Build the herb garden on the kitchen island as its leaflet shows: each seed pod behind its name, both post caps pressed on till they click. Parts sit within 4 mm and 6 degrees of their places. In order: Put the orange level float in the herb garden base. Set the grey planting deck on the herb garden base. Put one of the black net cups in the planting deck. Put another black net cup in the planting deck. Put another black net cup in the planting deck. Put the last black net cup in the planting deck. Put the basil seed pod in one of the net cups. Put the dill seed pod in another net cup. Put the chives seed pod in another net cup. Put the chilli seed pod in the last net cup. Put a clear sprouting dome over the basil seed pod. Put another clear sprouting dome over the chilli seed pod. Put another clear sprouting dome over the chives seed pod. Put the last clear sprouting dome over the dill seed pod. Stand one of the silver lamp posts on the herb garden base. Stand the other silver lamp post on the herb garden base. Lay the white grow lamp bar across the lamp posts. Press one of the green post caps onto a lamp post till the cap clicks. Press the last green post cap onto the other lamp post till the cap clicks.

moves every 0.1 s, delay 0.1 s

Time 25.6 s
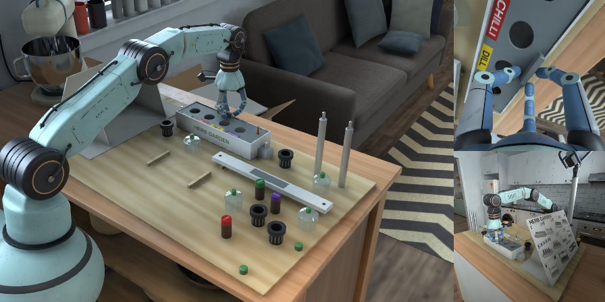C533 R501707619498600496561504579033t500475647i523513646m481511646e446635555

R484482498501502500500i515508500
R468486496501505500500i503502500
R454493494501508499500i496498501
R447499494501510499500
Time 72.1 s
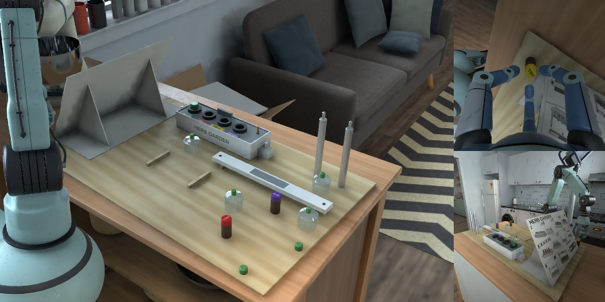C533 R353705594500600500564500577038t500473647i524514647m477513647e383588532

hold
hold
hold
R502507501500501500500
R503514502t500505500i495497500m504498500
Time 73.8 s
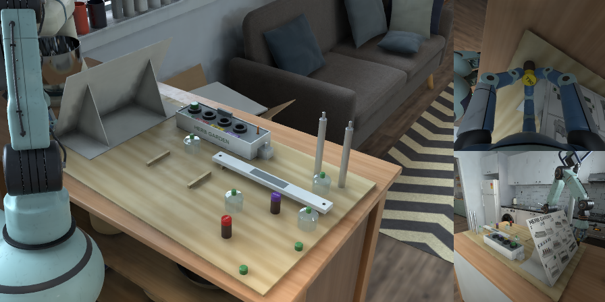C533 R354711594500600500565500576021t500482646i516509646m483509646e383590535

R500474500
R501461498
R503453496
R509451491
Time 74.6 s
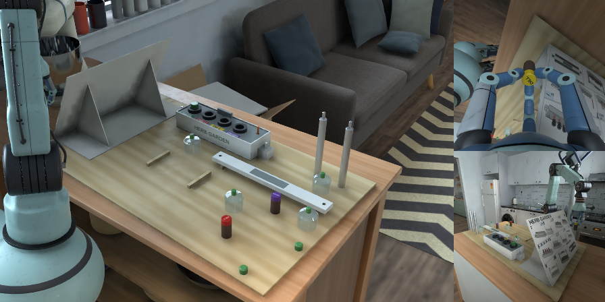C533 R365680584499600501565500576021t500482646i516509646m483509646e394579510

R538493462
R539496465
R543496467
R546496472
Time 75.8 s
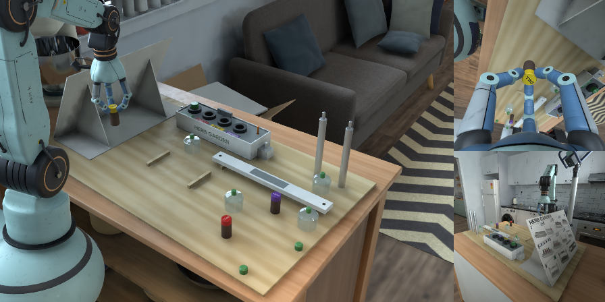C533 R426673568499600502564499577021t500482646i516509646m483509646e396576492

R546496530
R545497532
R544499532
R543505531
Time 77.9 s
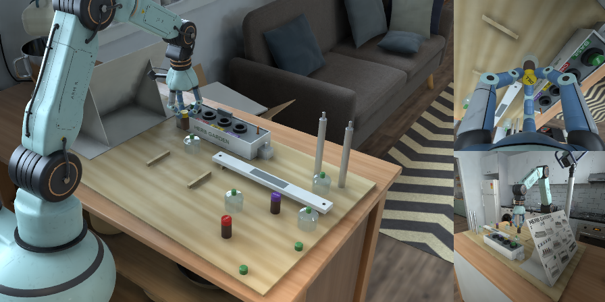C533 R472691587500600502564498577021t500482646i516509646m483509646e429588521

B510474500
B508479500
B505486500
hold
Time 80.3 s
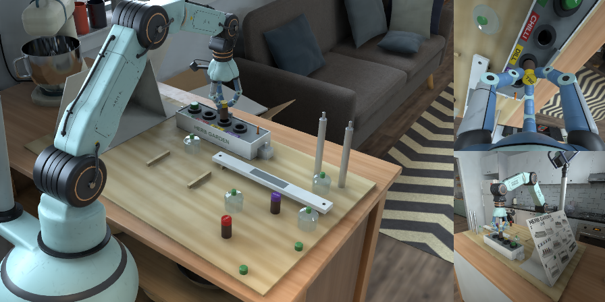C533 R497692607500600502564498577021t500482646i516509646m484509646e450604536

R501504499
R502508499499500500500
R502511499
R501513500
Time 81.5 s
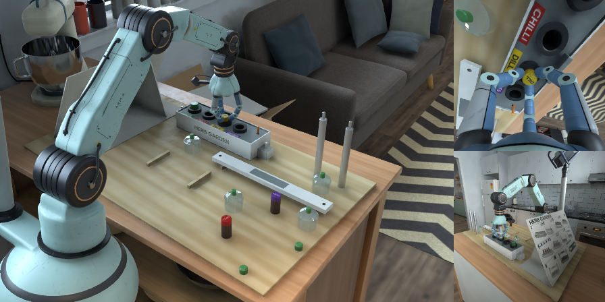C533 R497705607500600502564499577022t500481646i517509647m483509646e452608539

Rt500504499i494497498m505497498
Rt500499500i499500500m501500500
Rt500498500i502501500m498501500
Rt500496500i504502500m496502500
Rt500496500
Rm497502500
hold
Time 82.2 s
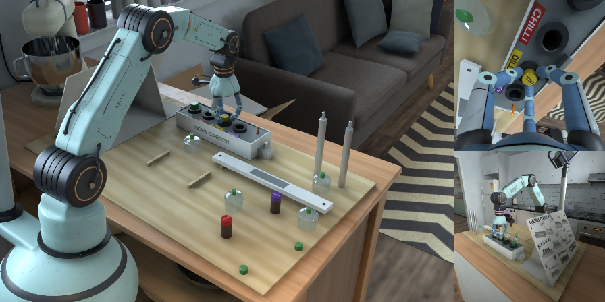C533 R497705607500600501564499577030t500477646i520511647m480511646e452608539

Ri501501500
R501494498t500497500i503502500m498501500
R502484494m498501500
R506480483t500497500m498501500
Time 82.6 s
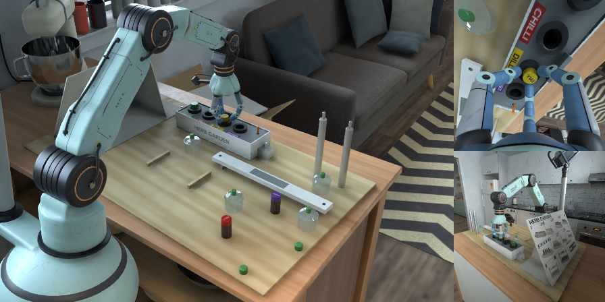C533 R498702606500600502564499577035t500475646i522513647m478513646e452606538

R512486466
R517494453
R519500449499500500500
R519502450
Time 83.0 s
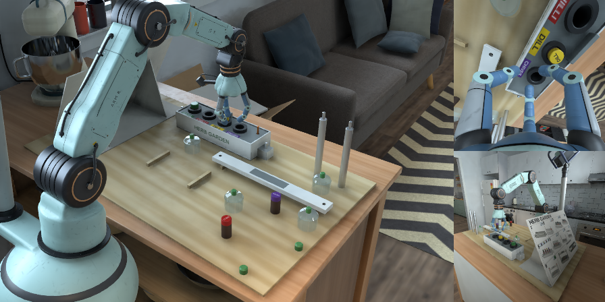C533 R504698588500600502564498577038t500473646i523513647m477513646e452598527

R519503450
R518504450
R518505450
R519504450
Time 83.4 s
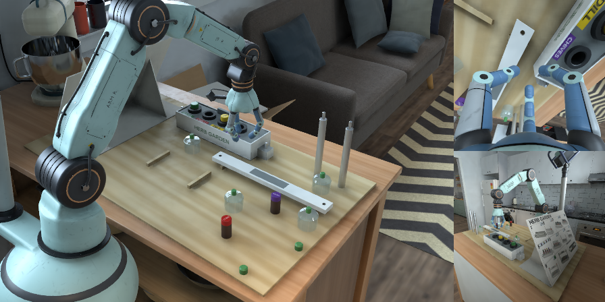C533 R512700567500600502564499577038t500473646i523513647m477513646e453593518

R519504450
R518504451498500500500
R518504450
R519504450
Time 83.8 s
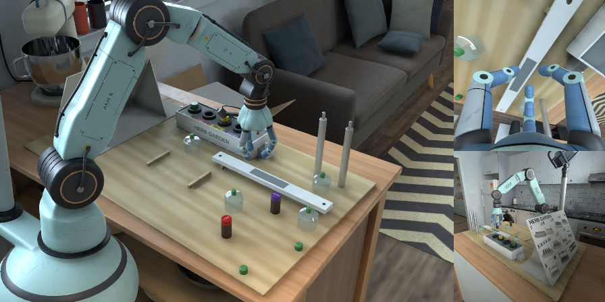C533 R520702545500600501564500577038t500473646i523513647m477513646e455591510

R519504450
R518504450
R518504451
R516505457
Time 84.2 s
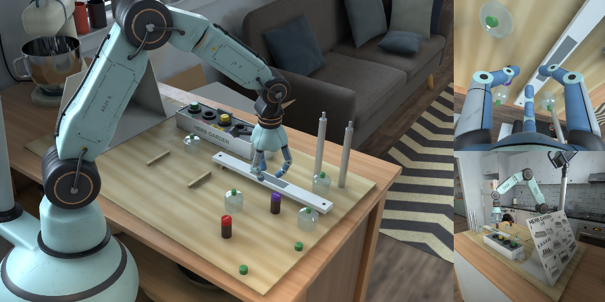C533 R528703523500600501564499577038t500473646i523513647m477513646e459591503

R512507469
R507506482
R502503493
hold
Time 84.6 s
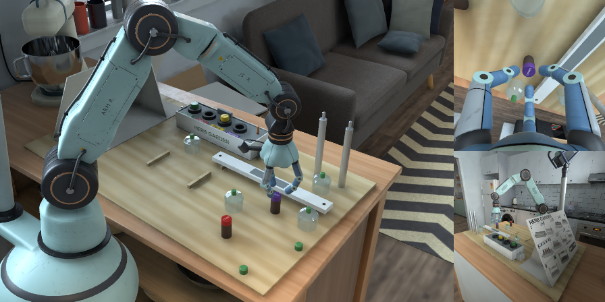C533 R532706514500600501564500577038t500473646i523513647m477513646e462592500

hold
hold
hold
R500506501
R499512501499501500500t500504500i495498500m504498500
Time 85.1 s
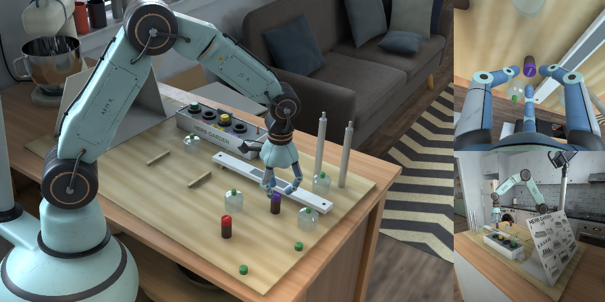C533 R532706514500600500564500577038t500473646i523513647m477513646e462592500

R499513501
R499511501t500504500i495497500m504498500
Rt500504500i495497500m504498500
Rt500504500i495497500m504498500
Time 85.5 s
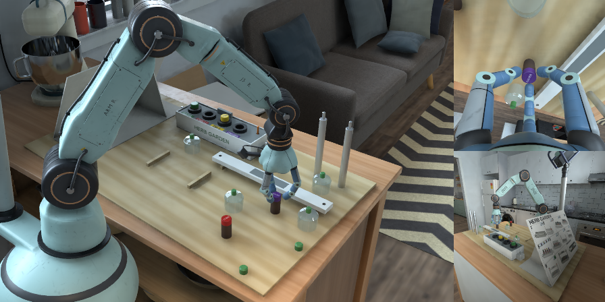C533 R531711514500600500565501576029t500477646i518511647m481511646e464594501

Rt500504500i495497500m504498500
Rt500502500i498498500m504497500
Rt500502499i496497498m503498498
Rt500505497i492495495m507496496
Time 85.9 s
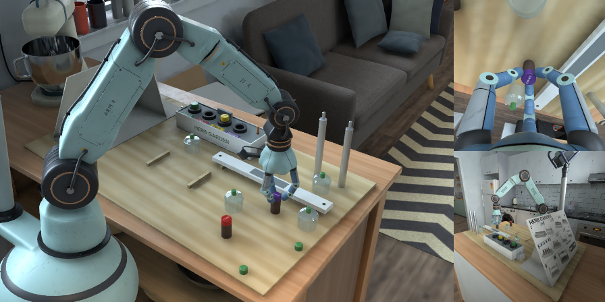C533 R531711514500600500565500576023t500480647i516509648m483510647e464594501

Rt500509496i488493493m511494494
Ri489494494
R500499500
R499489504
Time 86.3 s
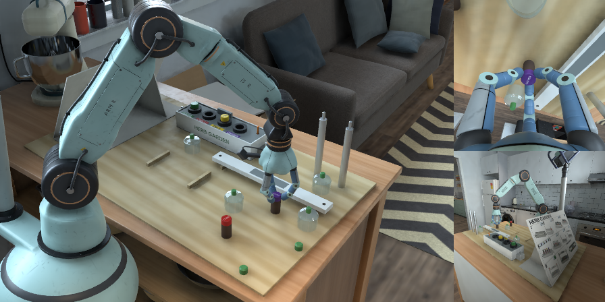C533 R531711514500600500565500576021t500480646i515509646m484509646e464594501

R497479511
R492477526
R489480541
R487485549
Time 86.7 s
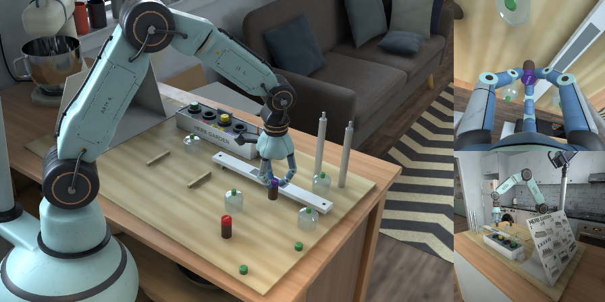C533 R528702525500600499565500576021t500480646i515509646m484509646e458591504

R486489550501500500500
R487490551
R486491551
R486491551
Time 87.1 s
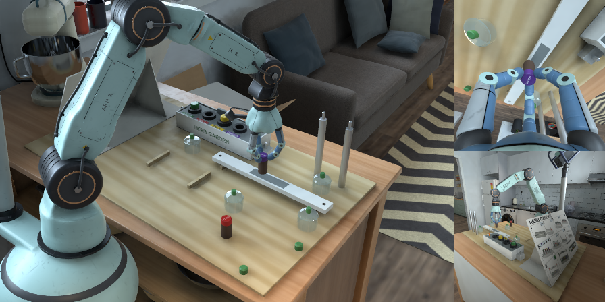C533 R522697547501600499565500576021t500480646i515509646m484509646e455591511

R486491551
R487491551
R487491551
R487491550
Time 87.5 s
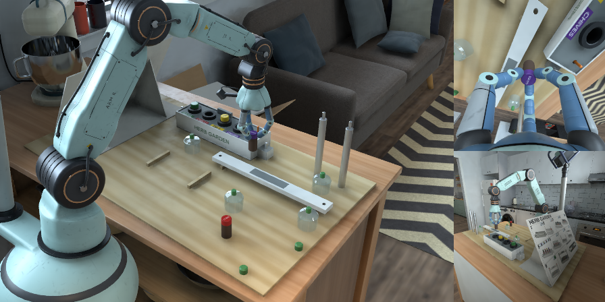C533 R516693570501600499565500576021t500480646i515509646m484509646e454595519

R486491550
R486492551
R487495549
R490503537
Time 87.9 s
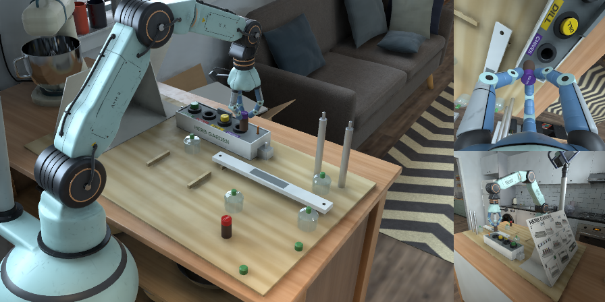C533 R510690591501600499565500576021t500480646i515509646m484509646e455601529

R494510522
R498508510
hold
R500500500
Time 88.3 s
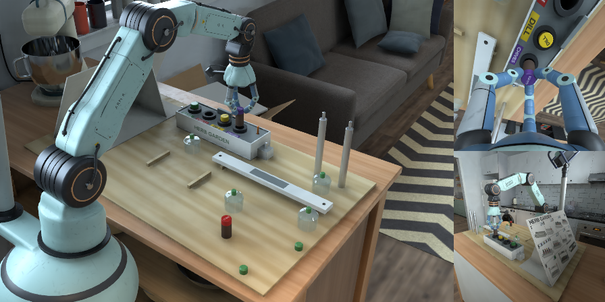C533 R509693597501600499565500576021t500480646i515509646m484509646e455604533

hold
hold
R501504500
R502508500
R501512500
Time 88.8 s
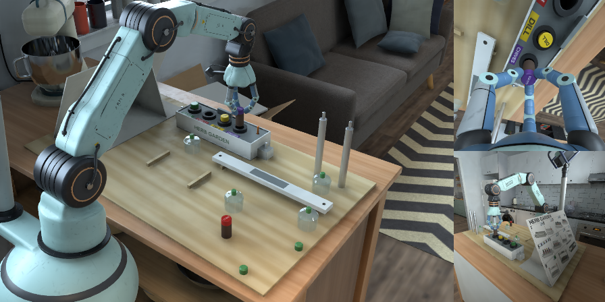C533 R509694597501600500565500576021t500480646i515509646m484509646e456605534

R500514500499500499500
R500518500
R500521500500500500500
R500518500
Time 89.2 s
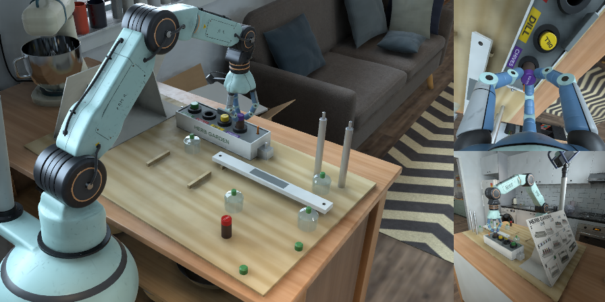C533 R509701597501600499565500576021t500480646i515509646m484509646e457607535

R500512500
hold
Ri491493495m509494495
hold
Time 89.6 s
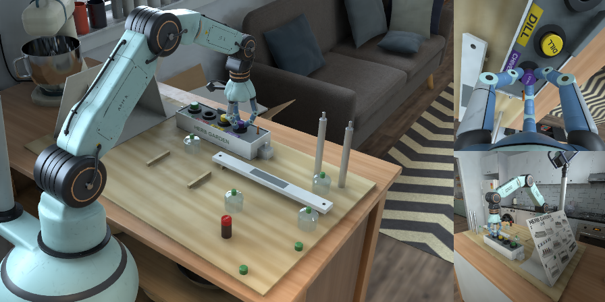C533 R509705597501600499565500576021t500481646i515509646m484509646e457608536

hold
R500501500t500504498i495497498m505497498
Rt500501500i499500500m500500501
Rt500498500i502501500m498501500
Rt500496500i504502500m496502500
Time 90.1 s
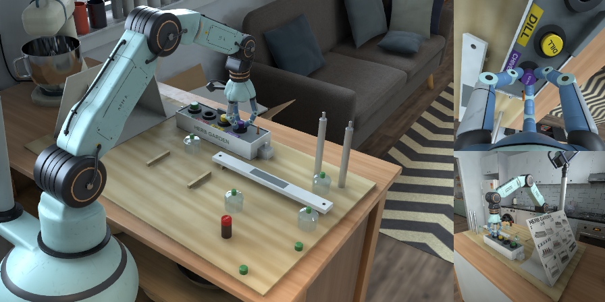C533 R509705597501600499565500576023t500480646i515509647m483510647e457608536

Rt500496500
hold
Ri503502500m499501500
Rt500501500
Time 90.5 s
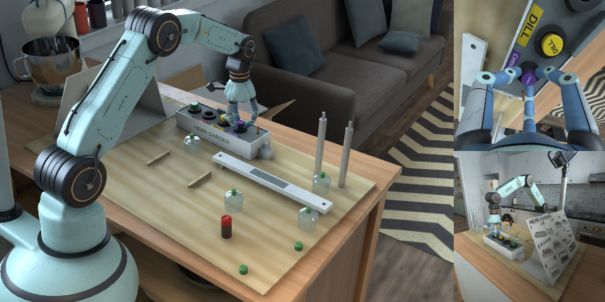C533 R509705597501600499565500576030t500476646i518510646m480511646e457608536

R500495498t500498500i507504501m498502500
R500485494i508505501m497502500
R499481482t500497500i504503500
R497485465i501501500
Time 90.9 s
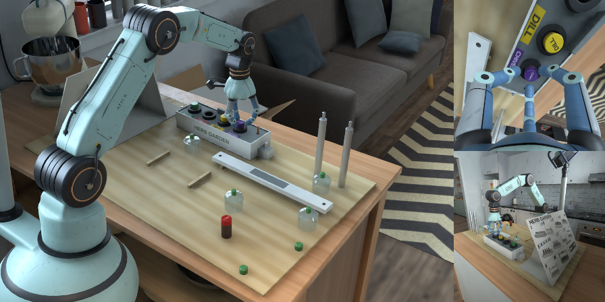C533 R509700594501600499565500576038t500474646i525514647m477513646e456604533

R496492453i499499500
R495498449
R495502448
R496504448
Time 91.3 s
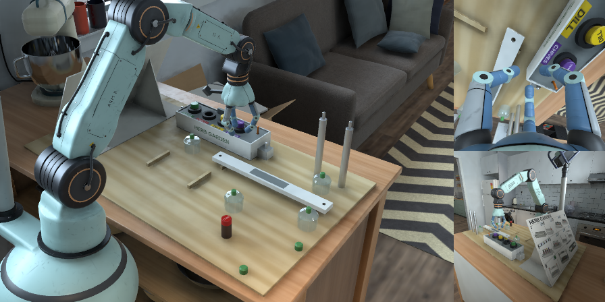C533 R507699573501600500565499576038t500473646i524514647m477513646e451593520

R496504448
R496504448
R496503449
R496503449
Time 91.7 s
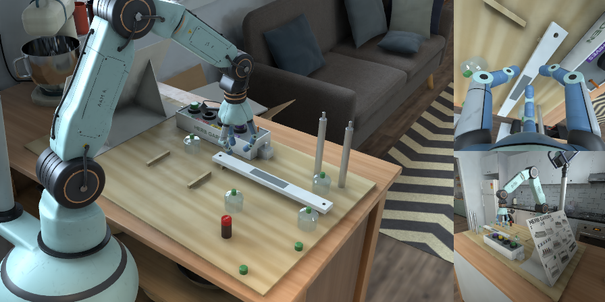C533 R505700550501600500565499576038t500473646i524514647m477513646e446587509

R495503448
R495504448
R496504450
R496504448
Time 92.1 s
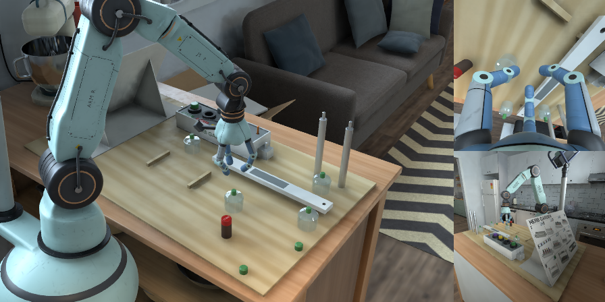C533 R503702527501600500565499576038t500473646i524514647m477513646e441583501

R496503449
R496503449
R496504449499499501500
R496504449
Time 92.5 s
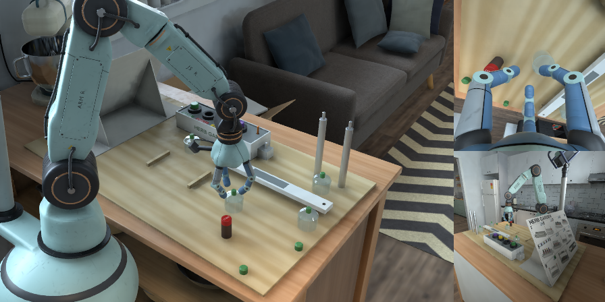C533 R501704502500600501564499577038t500473646i524514647m477513646e438581495

R496504456
R497506468
R499506481
R501504492
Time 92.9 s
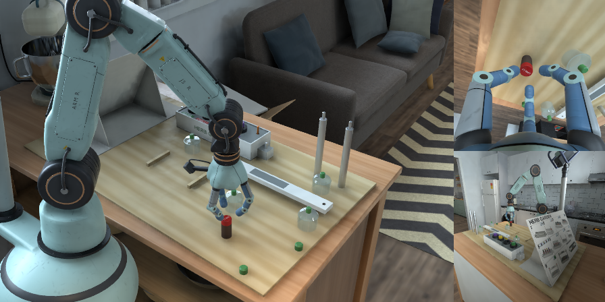C533 R500705490500600501564499577038t500473646i524514647m477513646e439580492

hold
R500500500
hold
hold
hold
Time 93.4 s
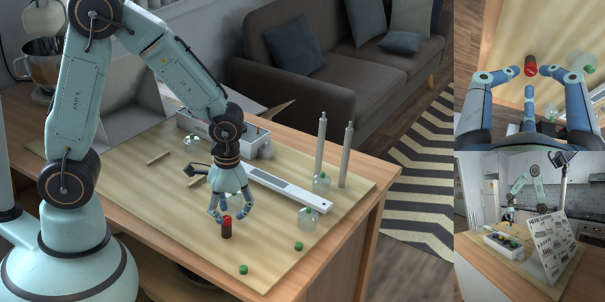C533 R500706490500600500564500577038t500473646i524514647m477513646e439580492

R498506502
R497512503t500504500i496498500m503498500
R498512502
R499509500t500504500i496498500m503498500
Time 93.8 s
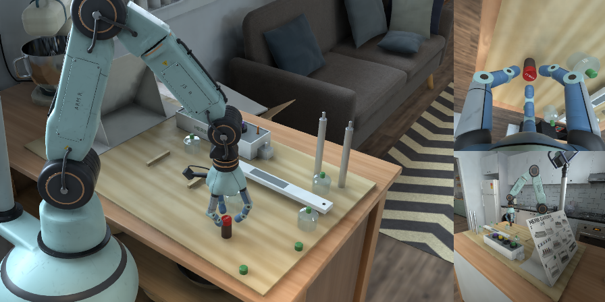C533 R499710490500600500564500577033t500476646i521512647m478512646e441581492

R500505500t500504500i496498500m504498500
R500502500t500504500i496498500
Rt500504500i496497500m504498500
Rt500504500i496497500m504498500
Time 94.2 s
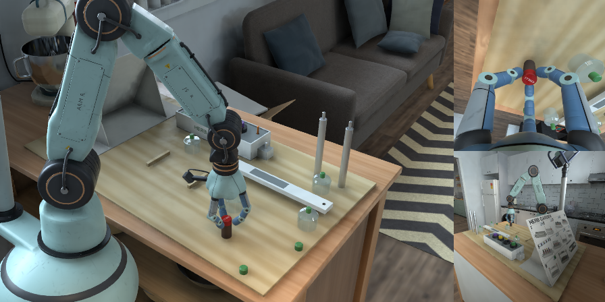C533 R499711490500600500564500577025t500480646i517510647m482510646e443582492

Rt500499500i500499500m504498500
Rt500502499i497498498m502499499
Rt500505498i492496496m506496497
Rt500508497i489495495m508495496
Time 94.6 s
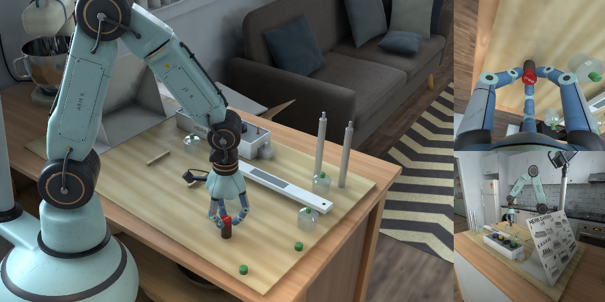C533 R499711490500600500564500577023t500480646i517509646m483510646e443582492

R500498500t500506498i492496497m506496497
R500488502
R499477506m507497497
R497473520
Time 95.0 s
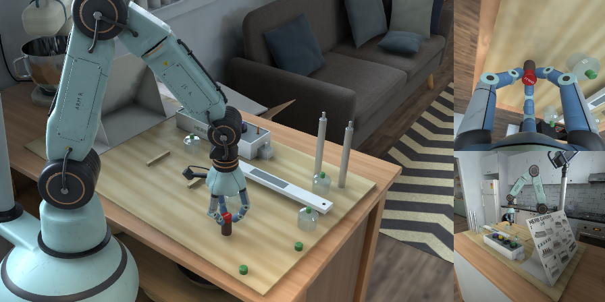C533 R499706492500600500564500577022t500481646i516510647m483509646e438580492

R496474535
R495482546
R494490551t500507497i491494496m508495496
R494495552501500500500i490494495m509495495
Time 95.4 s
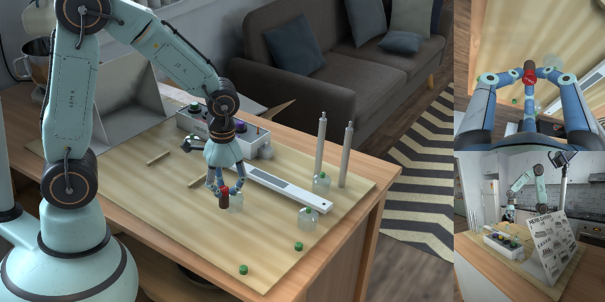C533 R497698510500600499564501577022t500481646i516509647m483510646e431579494

R494497552t500508497i490493495m510494495
R493497553
R494497553
R494497553t500508496
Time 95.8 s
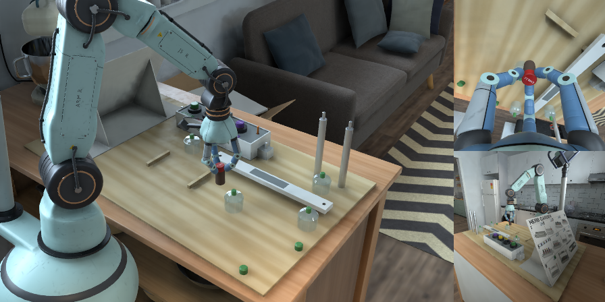C533 R494696535501600499564500577021t500481646i516509647m484509646e433580498

R494497552
R494497553
R494498553
R494498552
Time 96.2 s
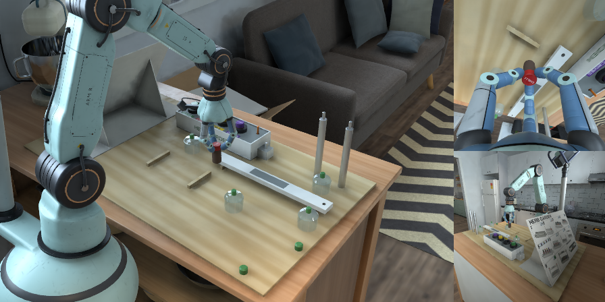C533 R491695555501600499564500576021t500482646i516509647m484509646e437583506

R494497552502500500500
R494497553
R494497552
R494497553
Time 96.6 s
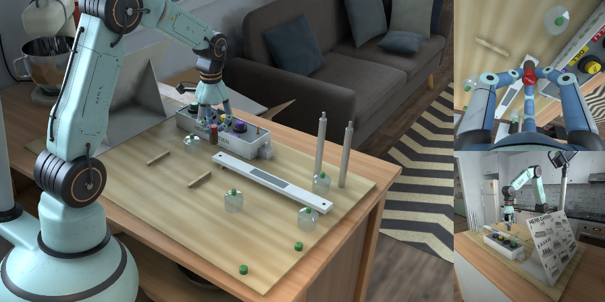C533 R489693578501600500564500576021t500482646i516509647m484509646e441588517

R494497553
R494497551
R494497551
R494497552
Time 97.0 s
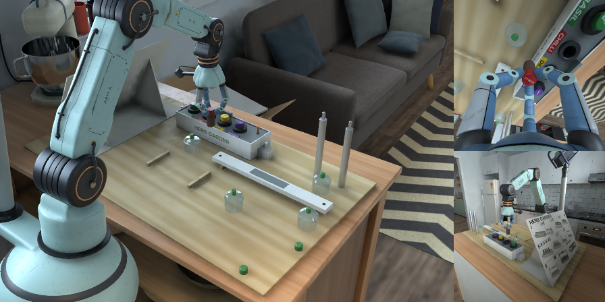C533 R486692600501600500564500577021t500482646i516509647m484509646e444597531

R494498549
R495501538
R497504526
R499503513t500506497i491495495m507496496
